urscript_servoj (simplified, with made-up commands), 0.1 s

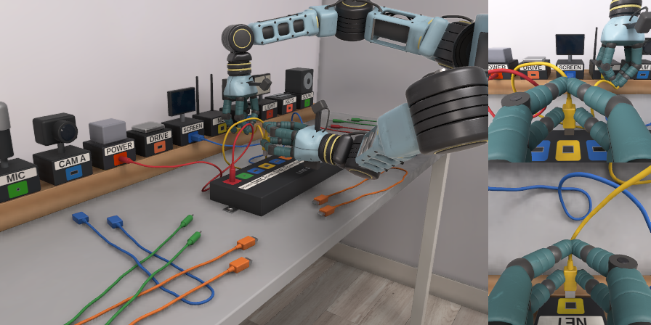R joints 111 47 -123 69 113 -82 -33, 554 -359 78, -5 5 -100, 66 75 0, 0, tips 19 -3 130, 19 6 131, -19 12 131, -19 -11 131. L joints 85 9 -118 101 -32 -59 -147, 509 -164 113, 74 -68 4, -68 -74 -1, 0, tips 18 2 130, 19 -6 131, -19 -12 130, -19 12 130. Torso joints 579. Base. Camera 638 779 369, -7 -94 -32, -100 8 0
right: servoj([1.9328, 0.8281, -2.1388, 1.1966, 1.9649, -1.4314, -0.5844])
right: rq_move(255)
right: set_thumb([0.019, -0.003, 0.130])
right: set_index([0.019, 0.006, 0.131])
right: set_middle([-0.019, 0.012, 0.131])
right: set_ring([-0.019, -0.011, 0.131])
left: servoj([1.4862, 0.1608, -2.0618, 1.7604, -0.5660, -1.0277, -2.5581])
left: rq_move(255)
left: set_thumb([0.018, 0.002, 0.130])
left: set_index([0.019, -0.006, 0.131])
left: set_middle([-0.019, -0.012, 0.130])
left: set_ring([-0.019, 0.012, 0.130])
set_torso([0.579])
set_base([0.000, 0.000, 0.0000])

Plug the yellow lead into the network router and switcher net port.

right: servoj([1.9268, 0.8299, -2.1384, 1.1995, 1.9596, -1.4196, -0.5836])
right: set_thumb([0.019, 0.029, 0.105])
right: set_index([0.019, -0.039, 0.088])
right: set_middle([-0.019, -0.033, 0.091])
right: set_ring([-0.019, 0.034, 0.091])
left: servoj([1.4817, 0.1582, -2.0644, 1.7560, -0.5679, -1.0288, -2.5578])
left: set_thumb([0.018, -0.030, 0.105])
left: set_index([0.019, 0.039, 0.087])
left: set_middle([-0.019, 0.031, 0.093])
left: set_ring([-0.019, -0.031, 0.093])
set_base([0.000, 0.000, 0.0003])
